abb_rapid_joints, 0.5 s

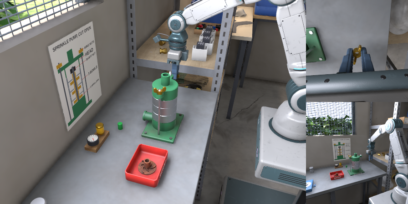R joints -3 20 -6 102 3 58 -6, 544 -22 114, 1 0 -100, 2 -100 0, 15. Torso joints 441. Base. Camera 303 912 629, 28 -78 -56, -94 -34 1
MoveAbsJ [-2.6,19.7,-6.5,101.8,2.5,58.0,-6.1], vmax, fine, tool0;
g_MoveTo 15.5;
Set_torso [441.4];
Set_base [0.0,0.0,0.0];

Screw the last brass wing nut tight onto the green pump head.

MoveAbsJ [-10.1,14.2,-3.7,91.8,0.9,73.9,4.4], vmax, fine, tool0;
g_MoveTo 0.5;
Set_base [0.2,0.0,0.0];
